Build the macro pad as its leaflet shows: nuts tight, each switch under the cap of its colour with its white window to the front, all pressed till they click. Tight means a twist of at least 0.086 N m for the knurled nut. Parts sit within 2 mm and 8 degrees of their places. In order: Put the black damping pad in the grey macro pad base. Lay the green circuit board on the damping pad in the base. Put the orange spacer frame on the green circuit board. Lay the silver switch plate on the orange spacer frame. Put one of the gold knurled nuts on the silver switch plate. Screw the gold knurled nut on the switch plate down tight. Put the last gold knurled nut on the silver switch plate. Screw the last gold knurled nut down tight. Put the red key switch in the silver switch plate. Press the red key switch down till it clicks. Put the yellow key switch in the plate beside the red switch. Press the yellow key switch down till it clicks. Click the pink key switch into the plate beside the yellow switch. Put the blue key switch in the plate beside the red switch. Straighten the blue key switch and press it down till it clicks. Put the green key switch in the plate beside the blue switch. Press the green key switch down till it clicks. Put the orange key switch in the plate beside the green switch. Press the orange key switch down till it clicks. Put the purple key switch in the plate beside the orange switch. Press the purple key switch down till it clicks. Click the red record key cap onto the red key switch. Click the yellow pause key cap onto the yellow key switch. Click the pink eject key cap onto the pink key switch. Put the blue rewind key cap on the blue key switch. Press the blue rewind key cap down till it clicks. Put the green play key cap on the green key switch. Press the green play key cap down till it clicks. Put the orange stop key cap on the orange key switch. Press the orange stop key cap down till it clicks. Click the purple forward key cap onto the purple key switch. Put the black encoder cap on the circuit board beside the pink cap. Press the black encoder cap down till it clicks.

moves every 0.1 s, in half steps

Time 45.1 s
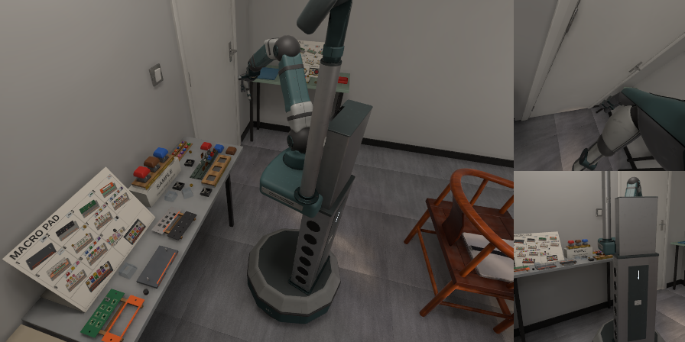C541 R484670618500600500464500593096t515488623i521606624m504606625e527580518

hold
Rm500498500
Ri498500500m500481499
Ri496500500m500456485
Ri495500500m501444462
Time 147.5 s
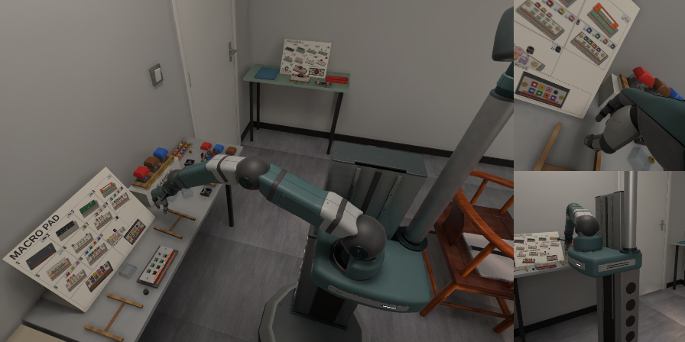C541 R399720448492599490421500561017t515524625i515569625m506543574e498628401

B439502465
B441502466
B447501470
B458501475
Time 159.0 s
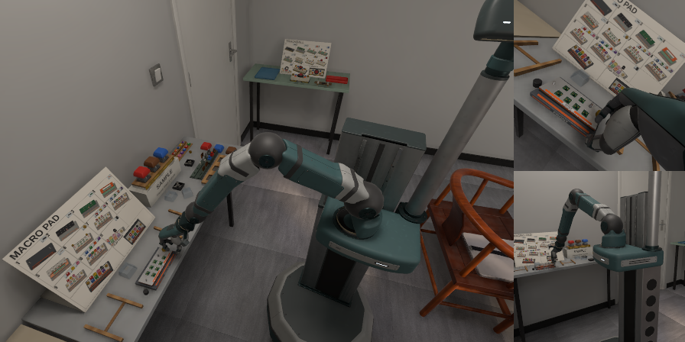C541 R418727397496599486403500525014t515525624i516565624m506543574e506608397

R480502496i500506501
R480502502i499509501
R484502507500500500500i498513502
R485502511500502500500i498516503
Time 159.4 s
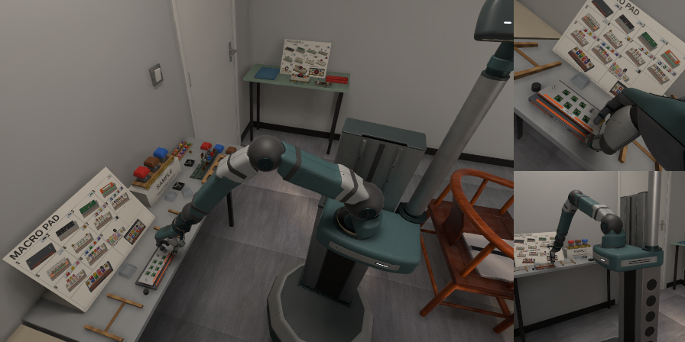C541 R415727396496599486403500524012t515525624i518560623m506544574e505610396

R487502518i497519503
R492502522500504500500i497521503
R496504523i496520502
R500504521500504500500i496518501
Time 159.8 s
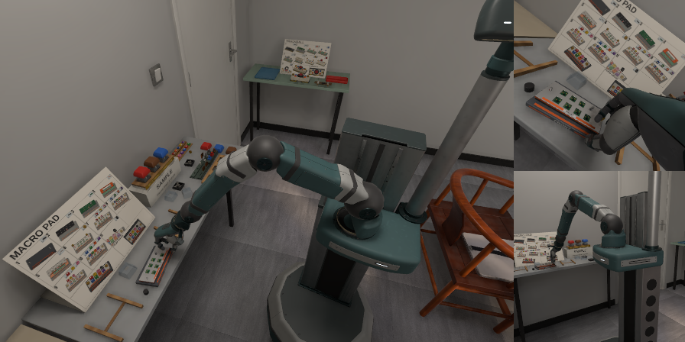C541 R414726398496599486403500526016t515525624i517568625m506544574e505611397

R503504521i496517501
R507504516i496516501
R510504513i496515501
R510502506
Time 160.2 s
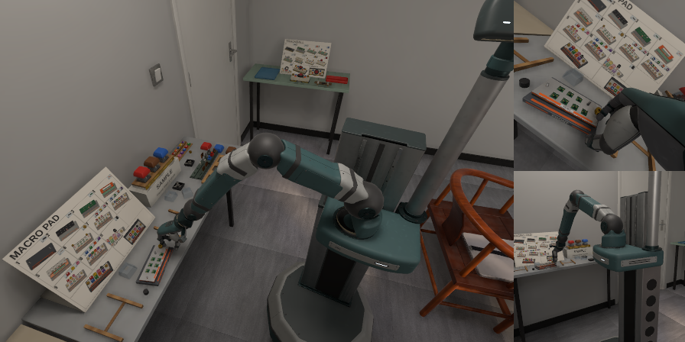C541 R416727401496599487404499527021t515525624i514577626m506544574e506610399

R512500502
R514500496i500501499
R512500492i502490499
R509500489i502486499
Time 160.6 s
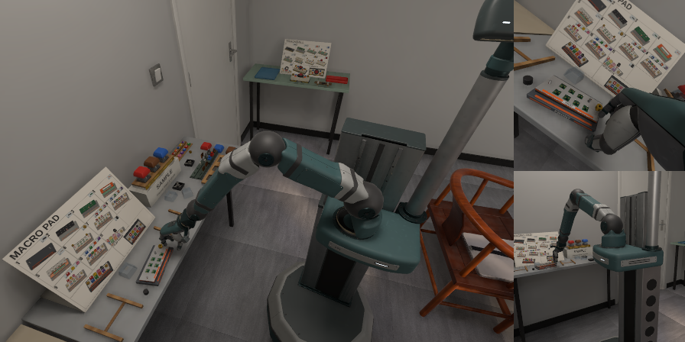C541 R419727401496599486404499527023t515525624i513581626m506544574e506608399

R506500487500498500500i502488500
R504500485
R500500487500498500500
hold
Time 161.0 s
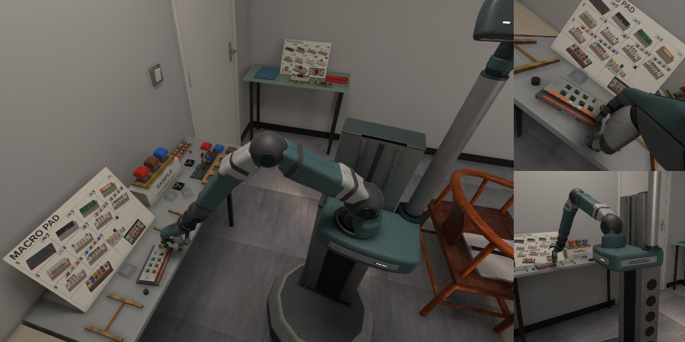C541 R419727398496599486403499526017t515525624i515570626m506543574e507608397

hold
hold
R497500495500498500500
R492500491
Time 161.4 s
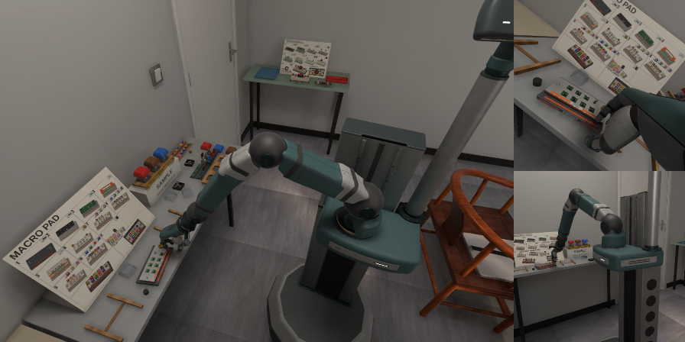C541 R419727397496599486403499525017t515525624i515570626m506543574e506608397

R488500490
R487500494
R487500497
R484500500
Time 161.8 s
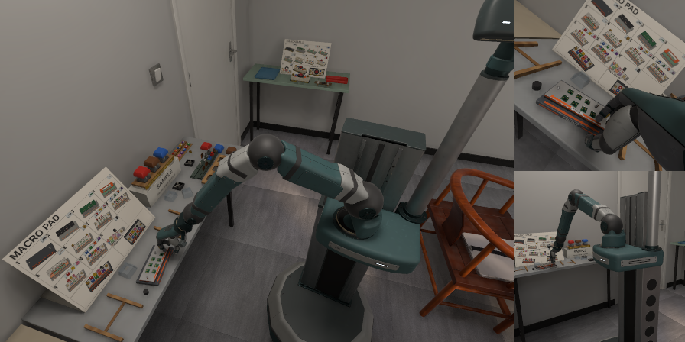C541 R416727396496599486403500525017t515525624i515570626m506543574e505609396

R486500504
R488500508
R491500511500502500500
R494498513
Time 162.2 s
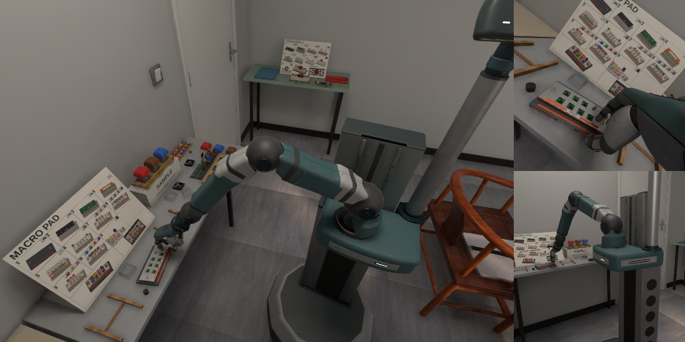C541 R414727397496599486403500525017t515525624i515570626m506543574e505611397

R498498514500502500500
R502500517500502500500
R506500518500504500500
R507500516i499504500
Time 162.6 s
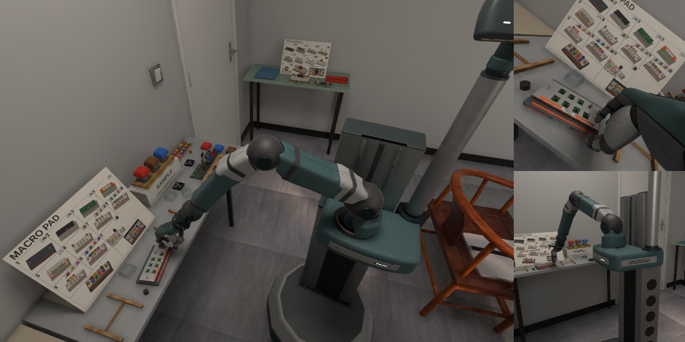C541 R414727400496599486404500527015t515525624i516566625m506543574e505611398

R511500512i499505500
R512500507i499505500
R516500503i499502500
R516500500i500499500
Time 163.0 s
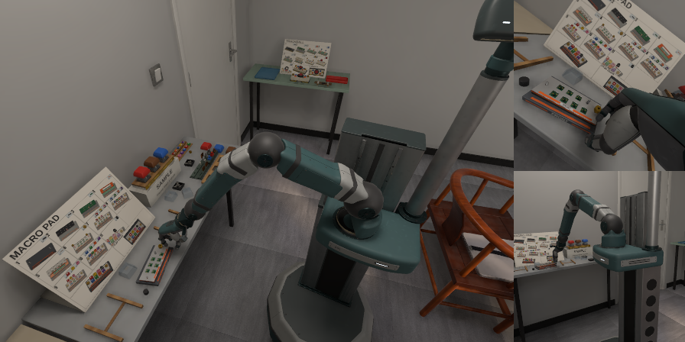C541 R417727402496599487404500528017t515525624i515571625m506544574e506609399

R515500494
R512500492
R507500488500498500500
R506500487
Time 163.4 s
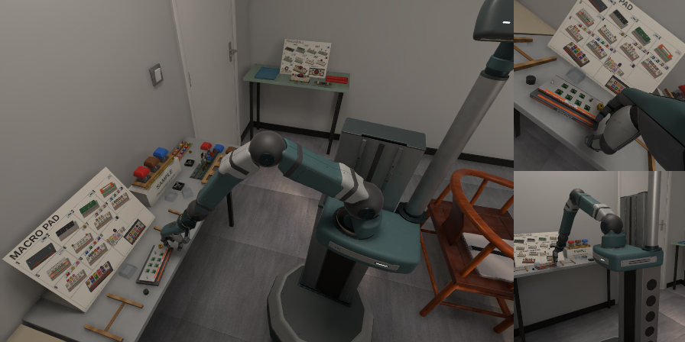C541 R419727400496599486404500527017t515525624i515570625m506544574e506608398

R503500484500498500500
R497500485500498500500
R493500486500498500500
R491500489500498500500
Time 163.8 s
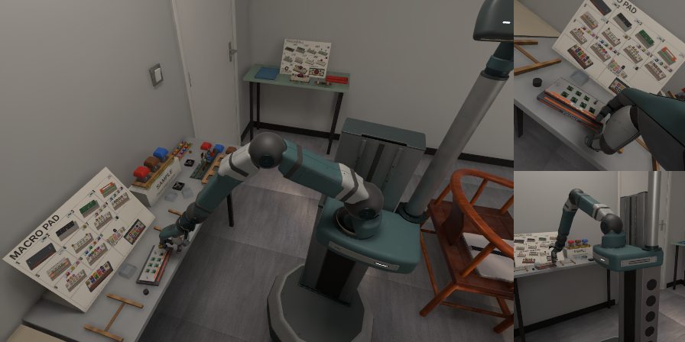C541 R419727397496599486403500525017t515525624i515570625m506544574e506608397

R489500491500498500500
R487500494
R486500498
R486500501
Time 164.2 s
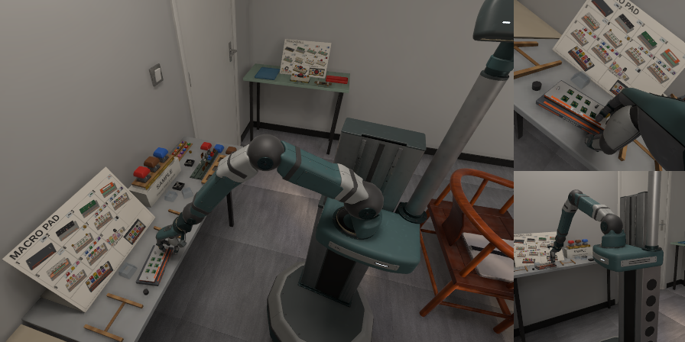C541 R416727396496599486403500525017t515525624i515570625m506544574e505610396

R488500505
R488500508
R493500512500502500500
R496498515
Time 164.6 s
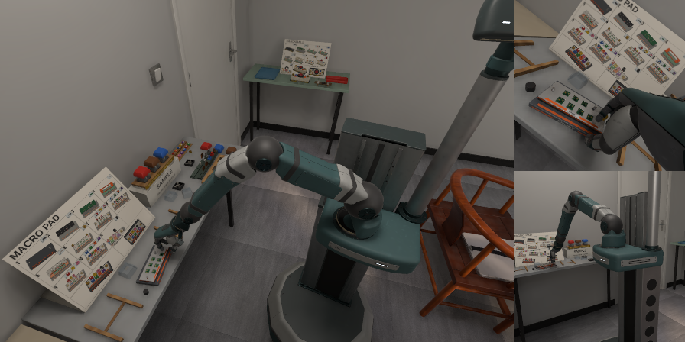C541 R414727398496599486403500525017t515525624i515570625m506544574e505611397

R498498514500502500500
R502500517500504500500
R505500519i499503501
R506500521500504500500i498505501
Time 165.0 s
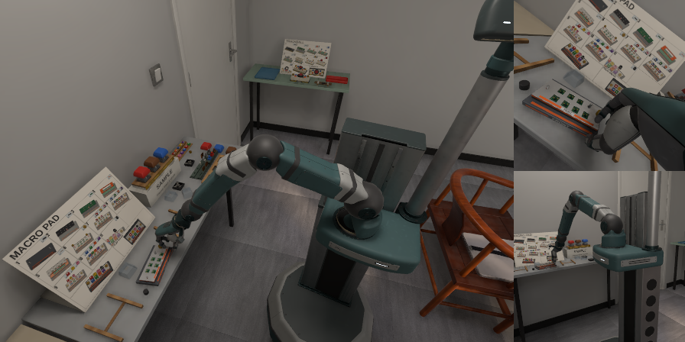C541 R414727401496599486404500527015t515525624i516566625m506544574e505611398

hold
Ri499505501
R499500502i499503500
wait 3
R500500500
hold
Ri500501500
hold
hold
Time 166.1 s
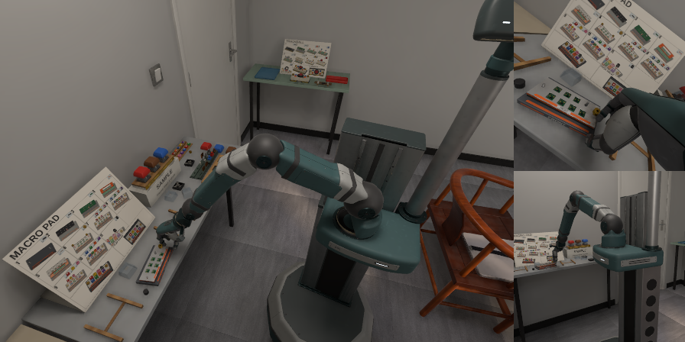C541 R415727402496599486404500528017t515525624i515570625m506544574e505611399

R501500493500498500500
R500500484i501500501
R497500482500496500500
R493502481
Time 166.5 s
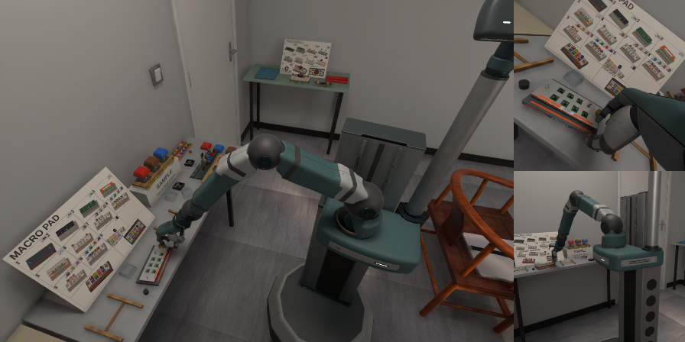C541 R415727400496599486404500527016t515525624i515567626m506544574e505611398

R489502483
R486502486500498500500i500504500
R482502490
R483504496i500506500
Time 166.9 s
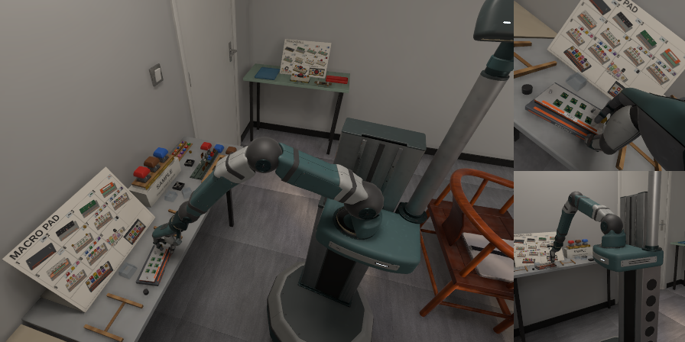C541 R412727398496599486403500525015t515525624i516565625m506544574e504612397

R484502500i499507501
R486502504i499508501
R485500508i498507501
R488502511500502500500
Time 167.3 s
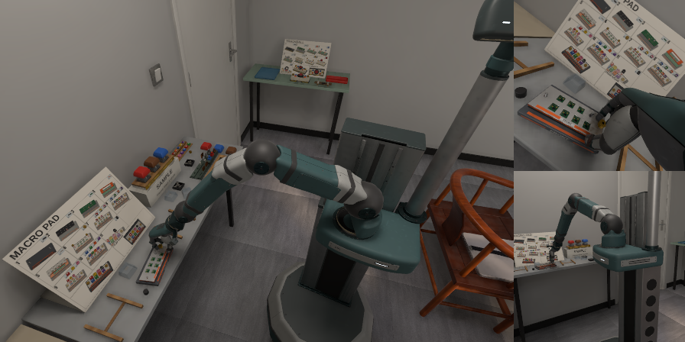C541 R409727399496599486403500525018t515525624i515573626m506544574e503614397

R494500513i499500500
R498500514500502500500i500497499
R500500516500502500500i501496499
R504500514500502500500
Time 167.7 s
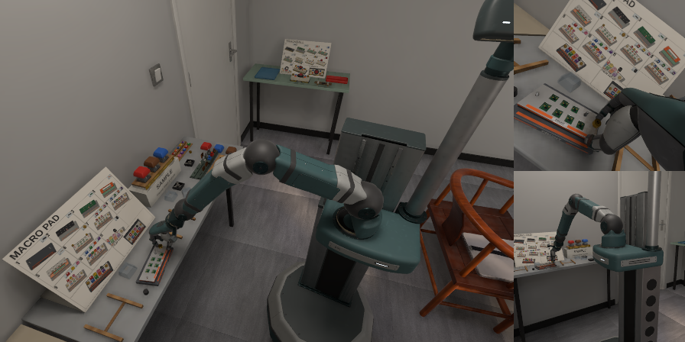C541 R408727402496599486404500527018t515525624i515572625m506544574e503615399

R508500512500502500500i500497500
R511500512500502500500
R514500509500502500500i500496500
R515500504i500496500
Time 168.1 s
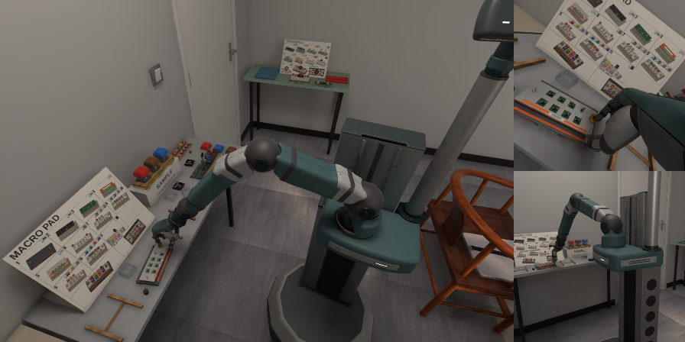C541 R410727404496599486404500528018t515525624i515571626m506544574e503614400

R517500498
R517500496i500496499
R512498492
R510500488500498500500
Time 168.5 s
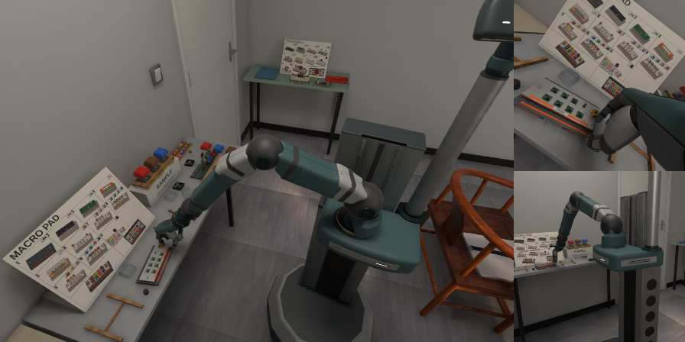C541 R413727403496599486404500528016t515525624i515568625m506544574e504612400

R507500485
R504500483500498500500
R500500482500496500500
R494500482i501501501
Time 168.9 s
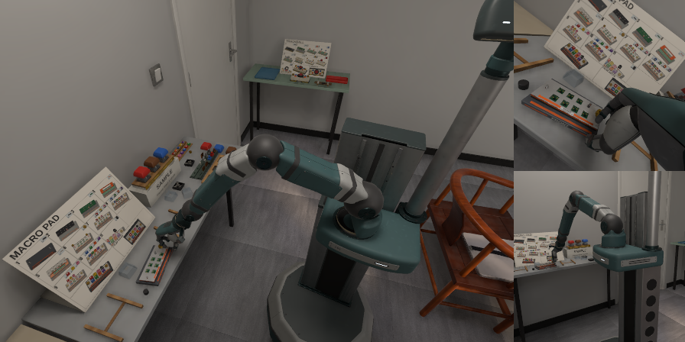C541 R414727400496599486404499527015t515525624i515566625m506543574e505611398

R490500484
R487500487500498500500i500504501
R485502490
R484502494500498500500i499506501
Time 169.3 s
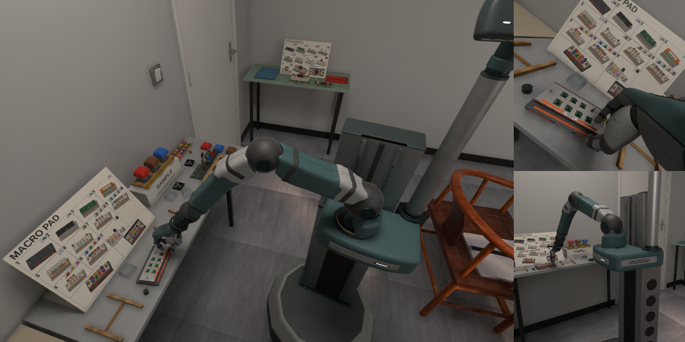C541 R412727398496599486403499525014t515525624i516565625m506543574e504612397

R483502499i499507501
R482500503i499508501
R484500507500502500500i499508501
R487500513i499506501
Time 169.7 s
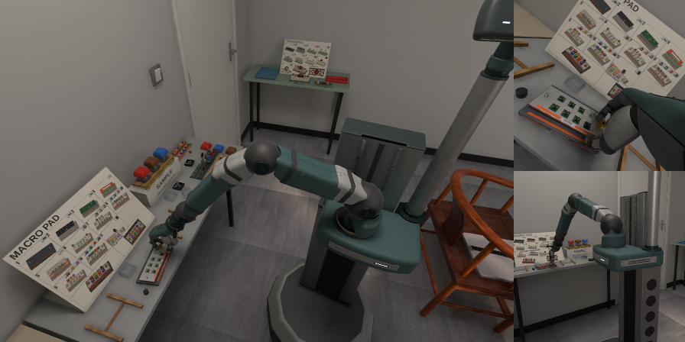C541 R409727398496599486403500525017t515525624i515571626m506544574e503614397

R493500515500502500500i499503500
R496500515500502500500i500498499
R498500514500502500500i500496499
R501500514500502500500
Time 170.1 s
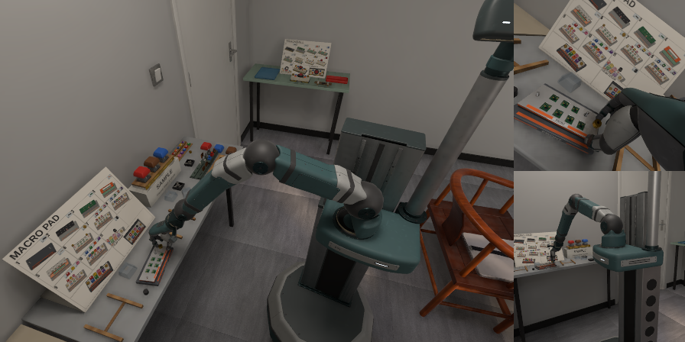C541 R408727401496599486404500527018t515525624i515572625m506544574e503615399

R506498515500502500500
R508498515500502500500i500497500
R507500511500502500500
Ri500499500
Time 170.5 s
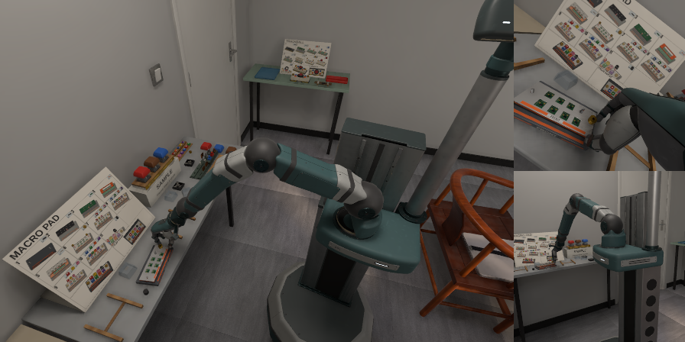C541 R409727404496599486404500528017t515525624i515569625m506544574e503614400

hold
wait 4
R507500501
R514498502
R517498498
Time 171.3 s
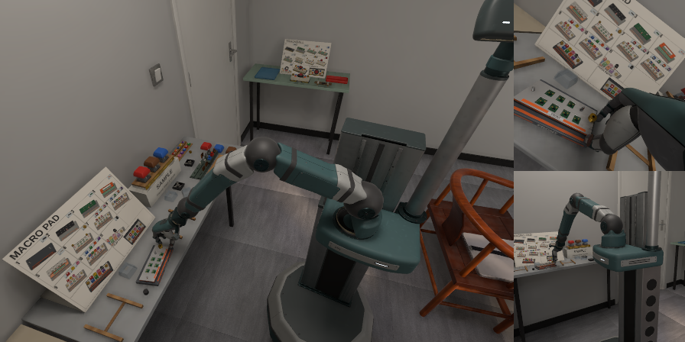C541 R410727404496599487404500528017t515525624i515570625m506544574e504613400

R518500494
R513500490
R510500488500498500500
R507500485i500499500
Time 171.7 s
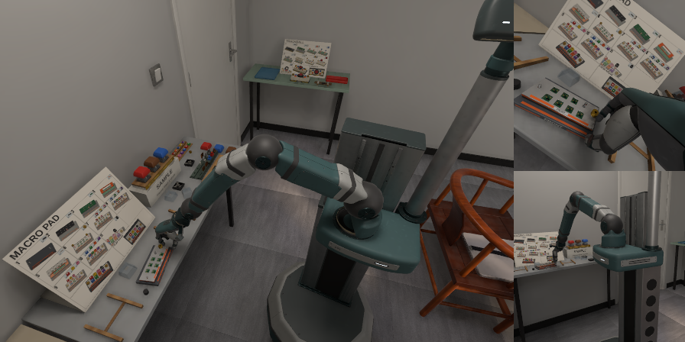C541 R413727403496599486404500528017t515525624i515570625m506544574e505611399

R504500483500498500500
R500500482500496500500i501499500
R494500479
R490500481
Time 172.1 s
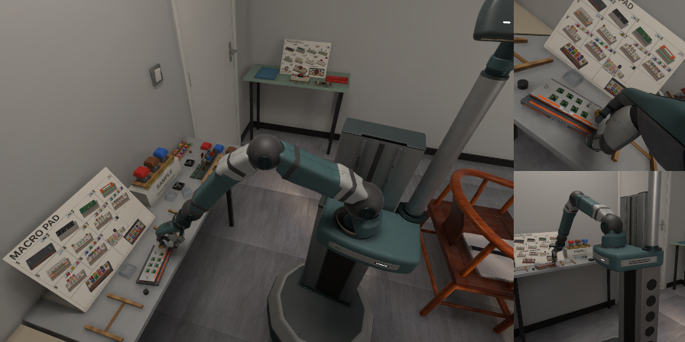C541 R414727400496599486404500527015t515525624i515566625m506543574e505611398

R487502484500496500500
R485502487i500505501
R484502492i500506501
R481502497i500507501
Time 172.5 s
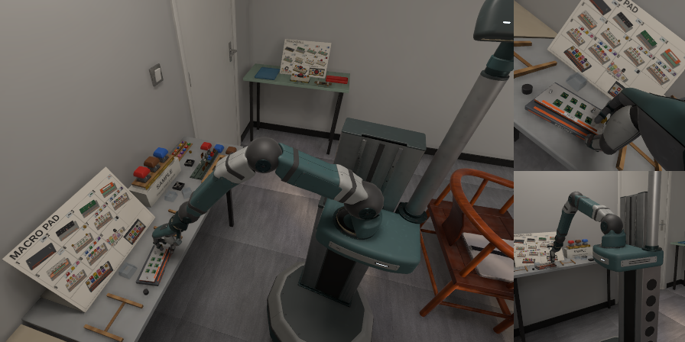C541 R412727398496599486403499525014t515525624i516565625m506544574e504612397

R483500502i499508501
R485500508500502500500
R488500511
R493500512500502500500i499500500
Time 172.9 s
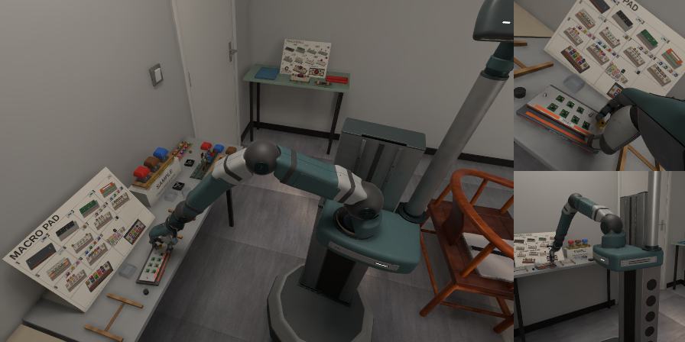C541 R409727399496599486403500526018t515525624i516573626m506544574e503615398

R496500515500502500500i499498500
R500500516500502500500i500497500
R503500515500502500500
R505500512500502500500i500497499
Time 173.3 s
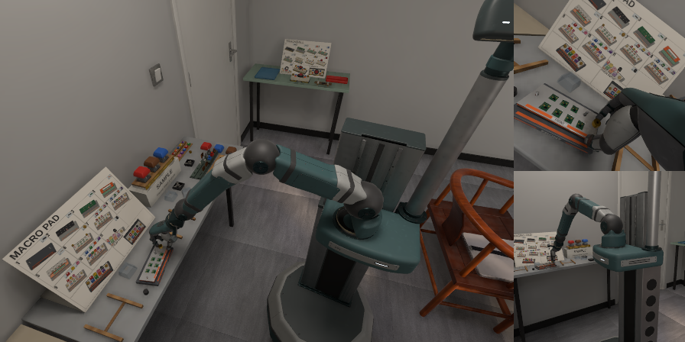C541 R408727402496599486404500527018t515525624i515572626m506544574e503615399

R509500511500502500500i500496499
R515498507
R516500506
R517500501i500496499
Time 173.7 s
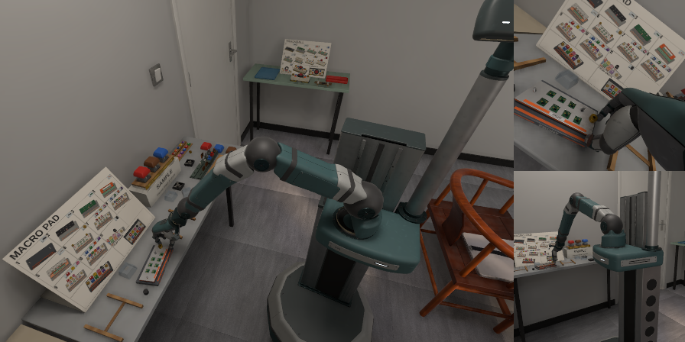C541 R411727404496599487404500528018t515525624i515571625m506544574e504613400

R515500497i501495499
R512498492
R512500489
R507500485500498500500i500498500
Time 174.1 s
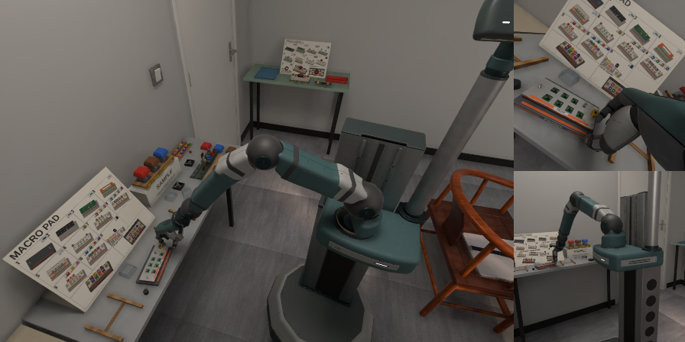C541 R414727403496599486404500528016t515525624i515567625m506544574e505611399

R504500483
R500500482500496500500i500500501
R496500483i500501501
R492500485i500502501
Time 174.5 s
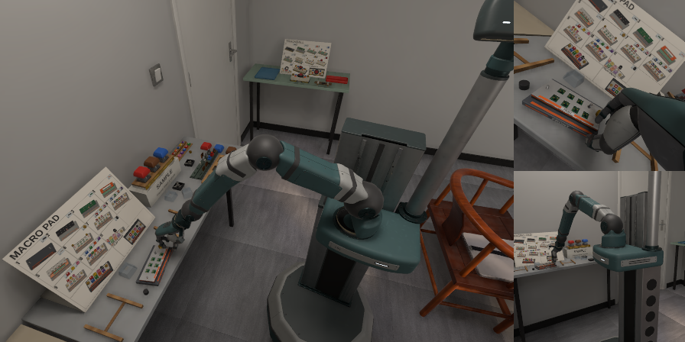C541 R414727400496599486404500526015t515525624i515565625m506544574e505611398

R489502485500498500500i500504501
R485502490i500505501
R484502494i500506501
R483500499
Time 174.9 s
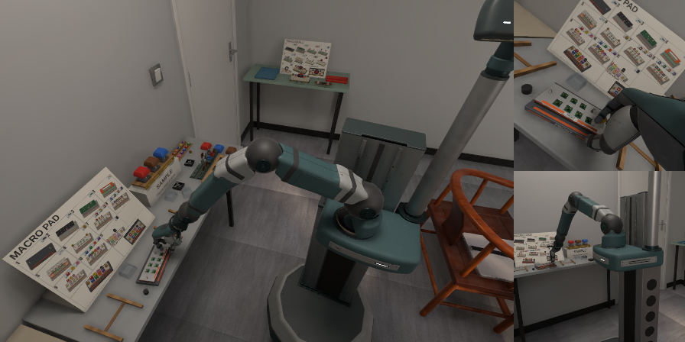C541 R412727398496599486403500525014t515525624i516565625m506544574e504612397

R483500502i499507501
R484500507i499508500
R487500513i499507500
R493500515500502500500i499503500
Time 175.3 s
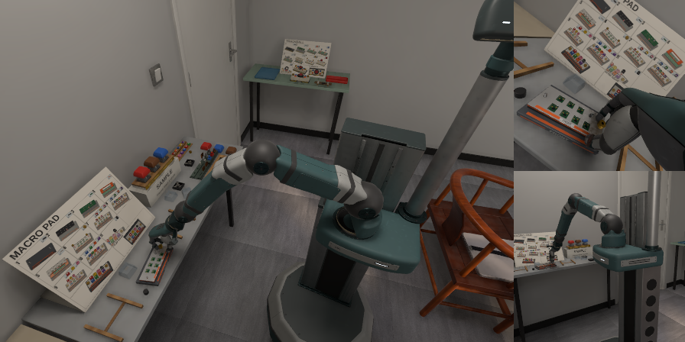C541 R409727399496599486403500525018t515525624i516572626m506544574e503615398

R496500515i499498500
R498500514500502500500i500496500
R503500515500502500500
R506500515500504500500
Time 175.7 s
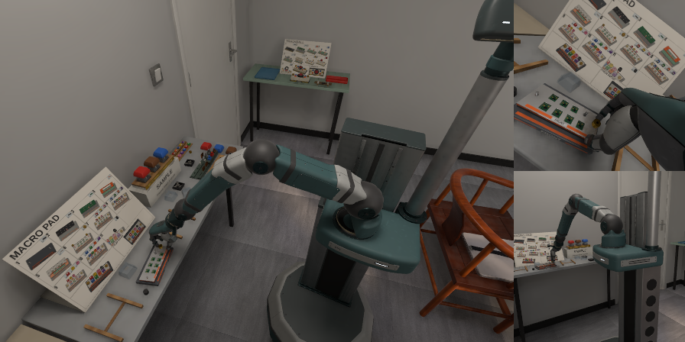C541 R408727402496599487404500527018t515525624i515572626m506544574e503615399

R508500515i500497499
R507500511
hold
hold
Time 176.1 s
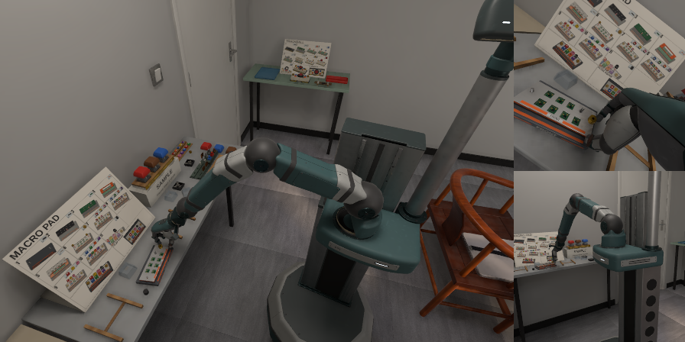C541 R409727404496599487404500528017t515525624i515569625m506544574e503614400

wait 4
R507500501
R514500502
R517498498
R516498493
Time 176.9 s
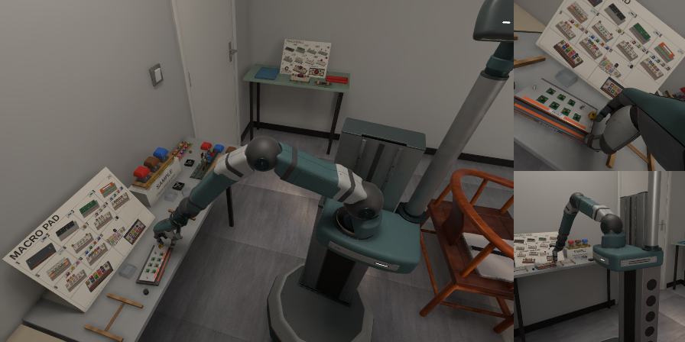C541 R412727404496599487404500528017t515525624i515569625m506544574e504613400

R512498489
R510500488500498500500
R507502485i500500501
R504502483500498500500
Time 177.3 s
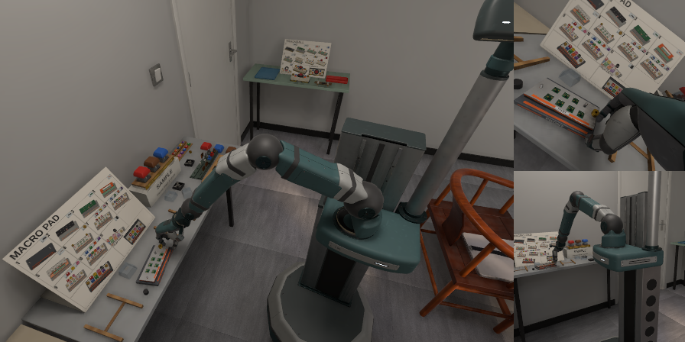C541 R414727403496599486404500528017t515525624i515569625m506544574e505611399

R500502482500496500500
R494502479
R490502481i501502500
R487502484500498500500i501504500
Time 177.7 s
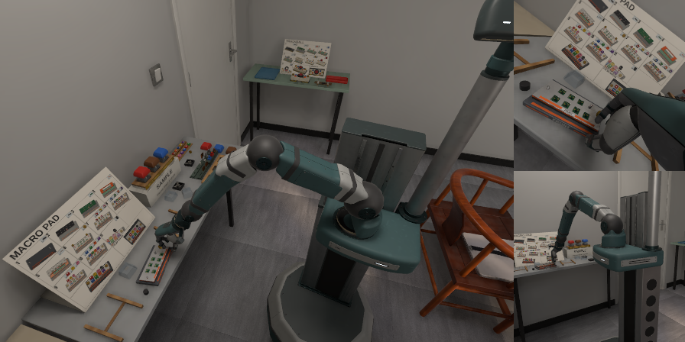C541 R414727400496599486404499526015t515525624i515566625m506543574e505611398

R483500489
R482500493i500507501
R483502499i499508501
R485502503i499508501
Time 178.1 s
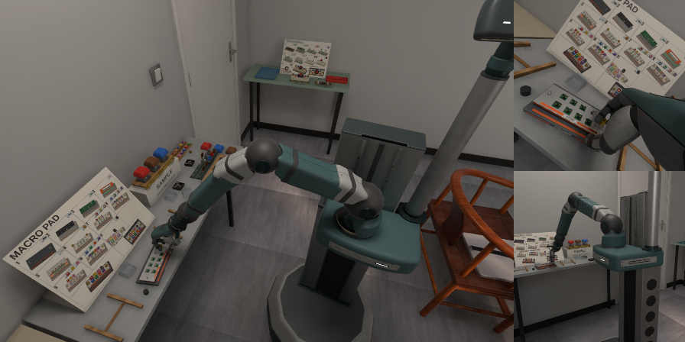C541 R411727398496599486403499525015t515525624i517566625m506544574e504613397

R486500507i498508501
R487500510i498507501
R491500514500502500500
R496500515i500499500
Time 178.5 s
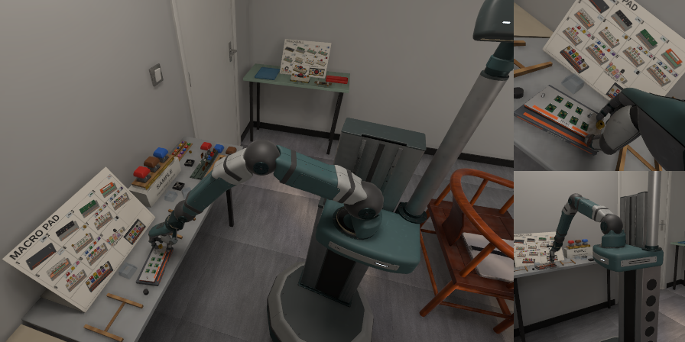C541 R408727399496599486403499526019t515525624i515574626m506544574e503615398

R500500516500502500500i501495500
R504500514500502500500
R507500511500502500500
R509500511500502500500i500497499
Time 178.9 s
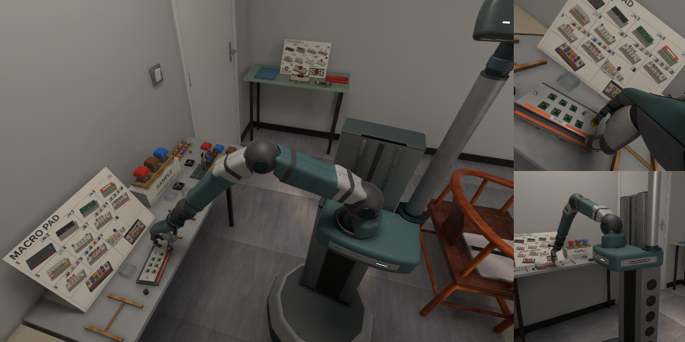C541 R409727402496599486404499528018t515525624i516572626m506544574e503615399

R514500509
R516500506i500496499
R516500500i500496499
R514500496
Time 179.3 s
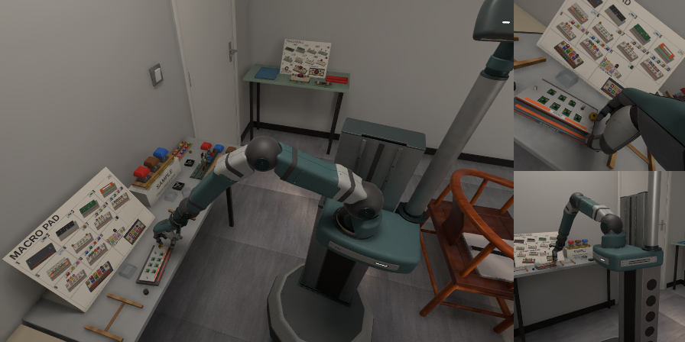C541 R411727404495599487404499528018t515525624i515571626m506544574e504613400

R513500490i500495499
R513500487
R507498485500498500500
R503500484
